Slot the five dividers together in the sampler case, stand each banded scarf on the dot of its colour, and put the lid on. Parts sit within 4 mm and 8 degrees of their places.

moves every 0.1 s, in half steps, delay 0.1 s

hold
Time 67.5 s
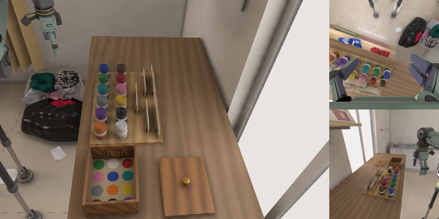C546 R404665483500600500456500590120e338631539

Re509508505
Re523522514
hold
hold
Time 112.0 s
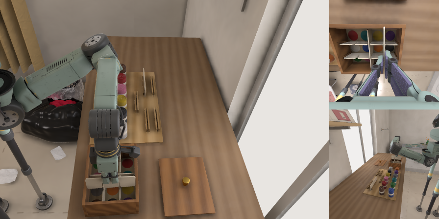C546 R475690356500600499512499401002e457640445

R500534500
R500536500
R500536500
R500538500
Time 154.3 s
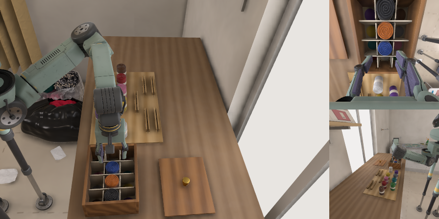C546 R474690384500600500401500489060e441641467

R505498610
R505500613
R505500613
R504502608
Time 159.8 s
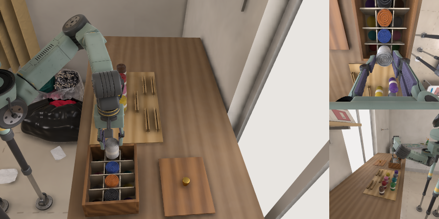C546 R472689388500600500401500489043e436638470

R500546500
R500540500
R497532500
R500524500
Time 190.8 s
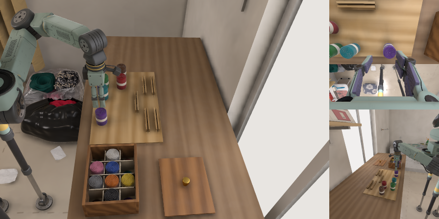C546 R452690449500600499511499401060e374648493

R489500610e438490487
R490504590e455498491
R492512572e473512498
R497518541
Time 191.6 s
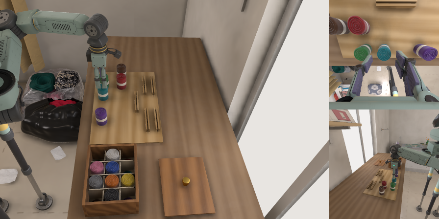C546 R450694474500600500511500401060e363650492

R500512500
R500524500
R500532500
R500530500
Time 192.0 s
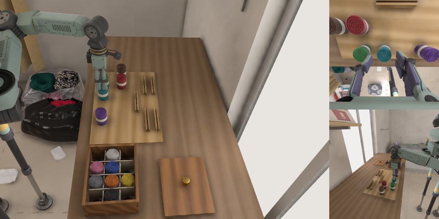C546 R450697474500600500511500401060e362652492

R500524500
R498516499500500500478
R500508500
R500504500
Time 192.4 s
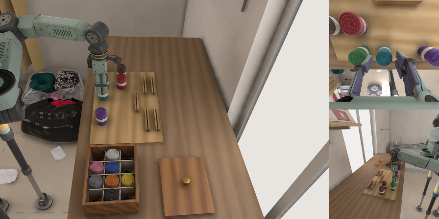C546 R449701473500600500511500401058e362653492

R500502500
hold
hold
hold
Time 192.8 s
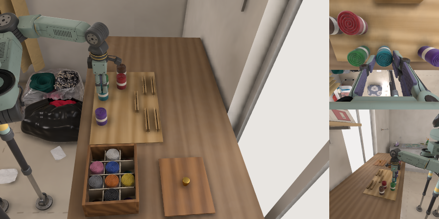C546 R450702473500600500511500401043e362653492

R500500500500500500493
R500500500500500500504
hold
hold
R500488500
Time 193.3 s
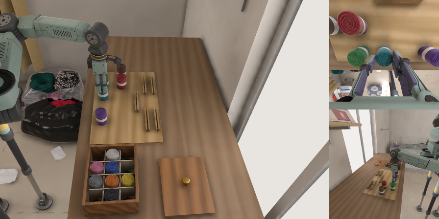C546 R450702474500600500511500401043e362653492

R500470500
R500440500
R501418498
R506406487
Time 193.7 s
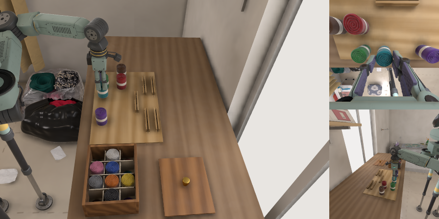C546 R450693474500600500511500401043e363648491

R510410472
R519430448
R527456426
R535478407
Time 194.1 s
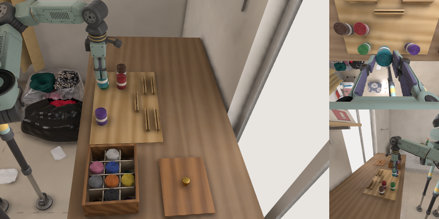C546 R452676466500600500511500401043e370638489

R539492397e578490503
R541500394e588498503
R541502394e598500498
R541500391e603498492
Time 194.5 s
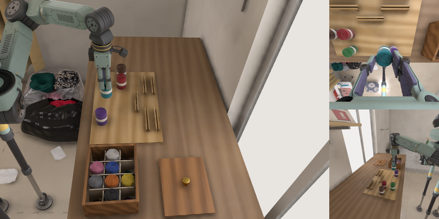C546 R461674444500600501511501401043e388635488

R540500393e598486480
R541500394e594476469
R541500391e605492465
R541500391e607496459
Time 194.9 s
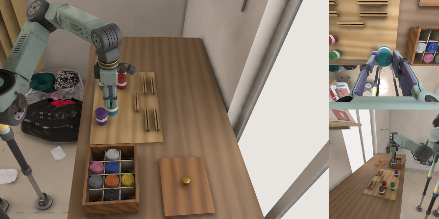C546 R469674422500600501511501401043e409632483

R543502392e608502452
R541500394e603504445
R541500394e598504438
R541500394e599512431
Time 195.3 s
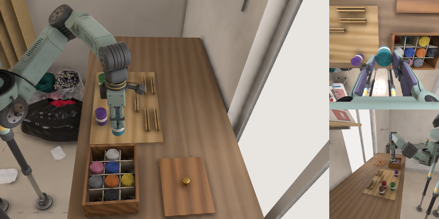C546 R477675399499600500511500401043e432632470

R538502401e586512431
R531514419
R523522441
R513526469
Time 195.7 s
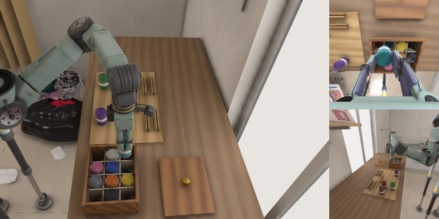C546 R485676380499600501511501401043e446634458

R506522489
R500514500
hold
hold
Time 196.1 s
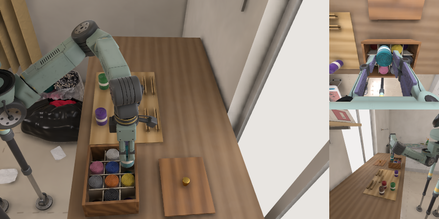C546 R486680377500600500511500401043e447635457

hold
R502506501
R503514500
R503528500
R500540500
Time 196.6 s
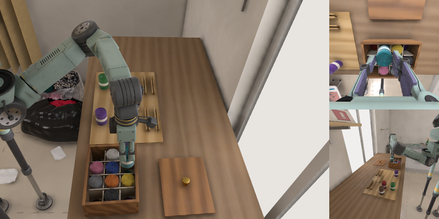C546 R486682377500600500511500401043e447636457

R502546501
R500546500
R500544500
R500538500
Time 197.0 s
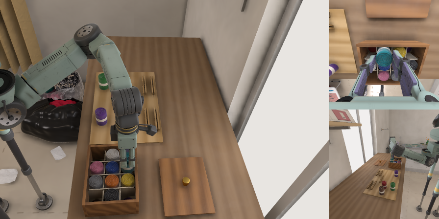C546 R486692377500600500511500401043e448640459

R500530500
R500522500
R500514500
R499510502500500500510
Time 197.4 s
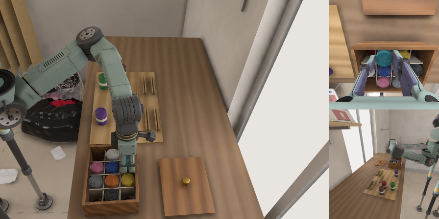C546 R486698377500600500511500401043e449642459

R500504500500500500507
hold
hold
hold
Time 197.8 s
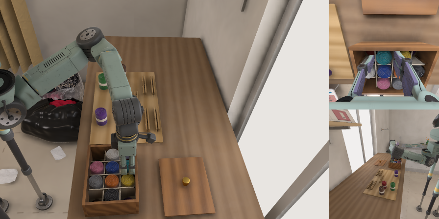C546 R486699377500600500511500401050e449642459

hold
R499486502500500500510
R499472507
R496460530
R491458555e465496536
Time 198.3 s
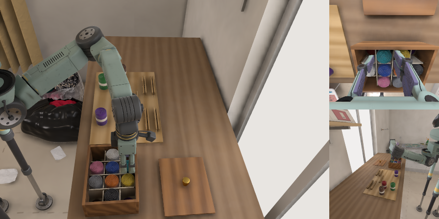C546 R486696377500600500511500401053e448641460

R488472584
R484490604
R482498612
R482500612
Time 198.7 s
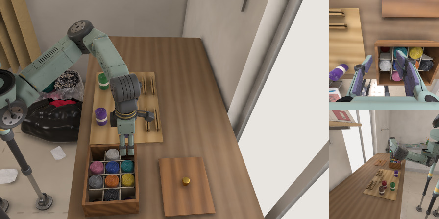C546 R483690397500600500511500401060e434643475

R482500615
R482500615
R482500615
R484502614e414500535
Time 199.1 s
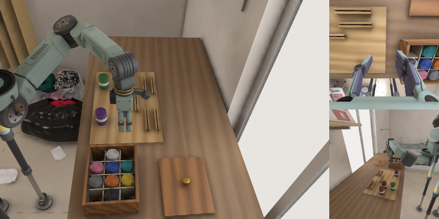C546 R479690421500600499511499401060e416647486

R482500615e412492528
R482498615
R482500615e423500517
R484502614e425488508
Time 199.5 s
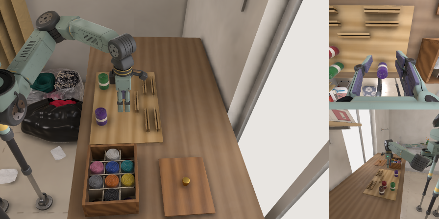C546 R476690445500600499511499401060e398647492

R484500614e435494506
R482498615
R482500612
R484502614e459494500
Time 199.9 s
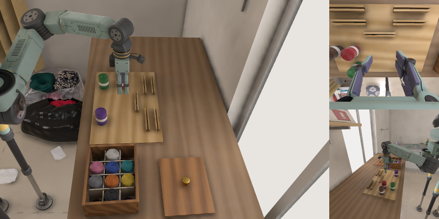C546 R472690469500600499511499401060e386648493

R482500615e463482495
R482498615e468492497
R484500614e482504500
R486502605
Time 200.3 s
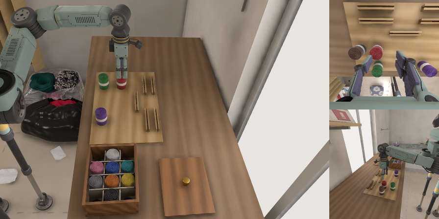C546 R469690490500600499511499401060e380647493

R487506591
R489510569
R495516540
R500518516
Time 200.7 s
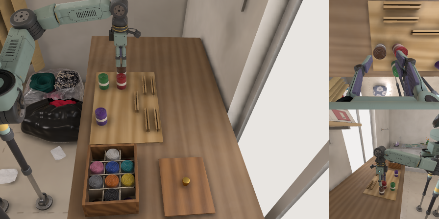C546 R466691511500600499511499401060e379649494

R500514503
hold
hold
hold
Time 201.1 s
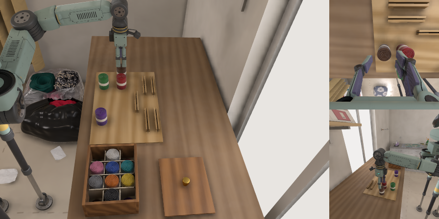C546 R466694512500600500511500401060e379650494

R500510500
R498522499
R498530499
R500532500
R500526500
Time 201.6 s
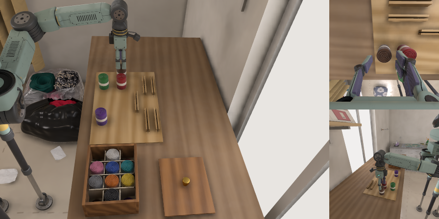C546 R465698511500600500511500401060e378653494

R500516500500500500478
R500508500
hold
R500502500
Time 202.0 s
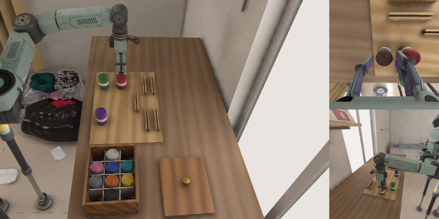C546 R465702512500600500511500401053e378654495

hold
hold
hold
R500500500500500500493
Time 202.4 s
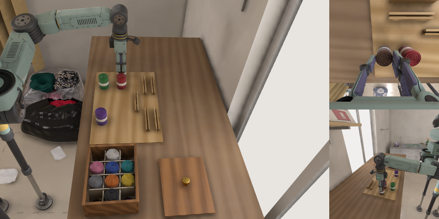C546 R465702512500600500511500401043e378654495

R500500500500500500504
hold
hold
R500488500
R500470500
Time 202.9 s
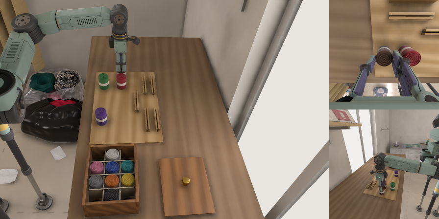C546 R465701512500600500511500401043e378653495

R501440498
R500418497
R500408484
R499408470
